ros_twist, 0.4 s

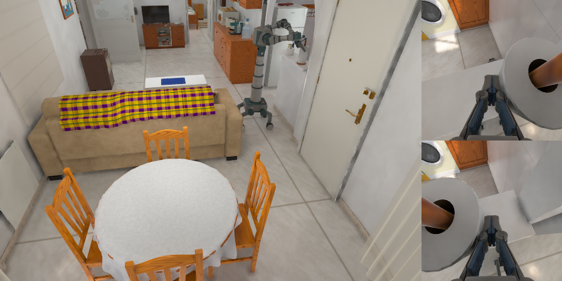R 539 -163 1187, 70 -10 -71, -15 -99 0, 0. L 560 -51 1190, 69 -16 -70, -23 -97 -1, 0. Base. Camera -937 -3504 2190, 6 81 -58, 100 -7 0

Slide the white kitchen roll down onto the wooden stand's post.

right_twist: {linear: {x: -0.010, y: -0.037, z: 0.001}, angular: {x: -0.01, y: -0.01, z: 0.00}}
right_gripper: {position: 0.000}
left_twist: {linear: {x: 0.007, y: 0.037, z: 0.002}, angular: {x: 0.00, y: 0.00, z: 0.00}}
left_gripper: {position: 0.000}
cmd_vel: {linear: {x: 0.000, y: 0.000}, angular: {z: 0.000}}
